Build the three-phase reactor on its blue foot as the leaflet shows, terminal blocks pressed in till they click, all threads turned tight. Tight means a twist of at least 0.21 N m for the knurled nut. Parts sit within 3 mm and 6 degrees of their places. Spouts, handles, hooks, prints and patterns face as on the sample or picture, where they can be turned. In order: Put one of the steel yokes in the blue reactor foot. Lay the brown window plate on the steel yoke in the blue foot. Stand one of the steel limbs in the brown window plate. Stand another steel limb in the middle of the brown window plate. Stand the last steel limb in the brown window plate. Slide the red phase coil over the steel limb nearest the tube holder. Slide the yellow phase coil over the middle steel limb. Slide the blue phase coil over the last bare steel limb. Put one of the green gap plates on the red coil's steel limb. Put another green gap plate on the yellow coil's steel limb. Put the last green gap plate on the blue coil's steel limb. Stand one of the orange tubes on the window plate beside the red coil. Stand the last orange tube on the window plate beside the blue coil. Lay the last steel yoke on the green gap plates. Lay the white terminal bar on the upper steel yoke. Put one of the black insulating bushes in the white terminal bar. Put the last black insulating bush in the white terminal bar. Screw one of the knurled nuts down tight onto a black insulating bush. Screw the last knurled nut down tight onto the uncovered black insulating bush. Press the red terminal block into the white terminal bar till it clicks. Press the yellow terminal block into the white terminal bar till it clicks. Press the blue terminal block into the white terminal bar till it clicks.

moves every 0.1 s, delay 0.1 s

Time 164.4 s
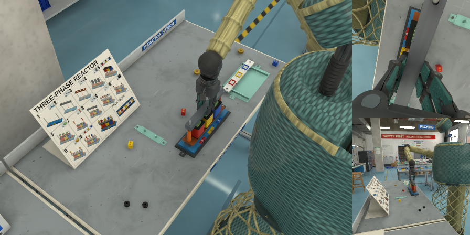C550 R528773493500600500418500558030e594661578

R500501499e499501499
R500500500e499501499
R500500500e499501499
R500501499e498502499
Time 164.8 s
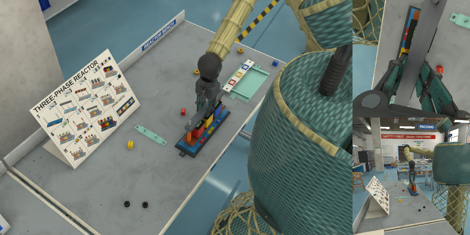C550 R528775493500600500418500558030e593662578

R500500499e499501499
Re499499499
hold
hold
R500500500500500500512
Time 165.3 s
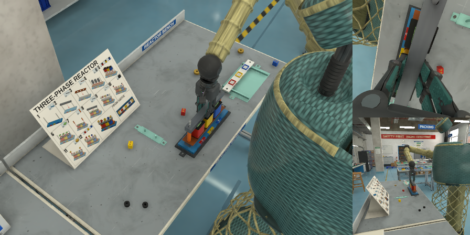C550 R528776493500600500418500558030e593663578

hold
hold
hold
R500495499
